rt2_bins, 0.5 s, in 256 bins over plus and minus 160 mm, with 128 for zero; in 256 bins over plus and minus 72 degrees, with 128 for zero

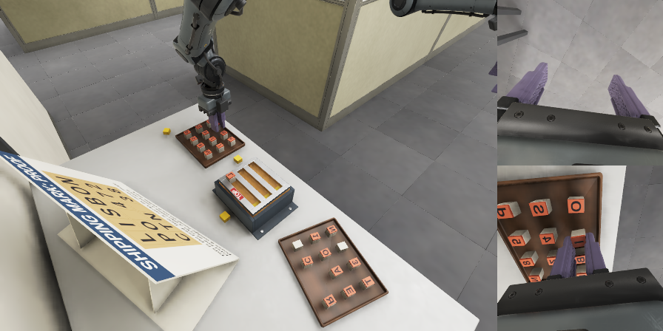R -166 -405 38, 0 0 -100, 24 97 0, 19. L 532 -57 217, 0 0 -100, 0 100 0, 94. Camera 257 -915 561, -34 57 -74, 87 50 -2

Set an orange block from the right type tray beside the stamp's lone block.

0 165 91 212 128 128 126 231 128 128 128 128 128 128 0
